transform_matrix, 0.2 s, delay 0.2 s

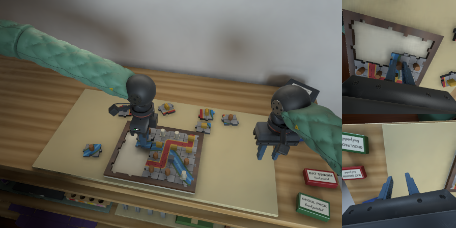R 615 -472 96, 0 0 -100, -26 96 0, 34. L 607 -88 52, 0 0 -100, 100 7 0, 16. Camera 77 -316 733, 69 18 -70, 27 -96 2
right matrix: -0.965 -0.264 -0.003 0.615 -0.264 0.965 -0.002 -0.472 0.003 -0.001 -1.000 0.096; gripper: 0.034
left matrix: -0.071 0.997 -0.002 0.607 0.997 0.071 -0.002 -0.088 -0.002 -0.002 -1.000 0.052; gripper: 0.016

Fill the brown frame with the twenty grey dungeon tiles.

right matrix: -0.964 -0.264 -0.002 0.615 -0.264 0.964 -0.002 -0.472 0.003 -0.001 -1.000 0.096
left matrix: -0.071 0.997 0.005 0.606 0.997 0.071 0.003 -0.087 0.003 0.005 -1.000 0.048; gripper: 0.000
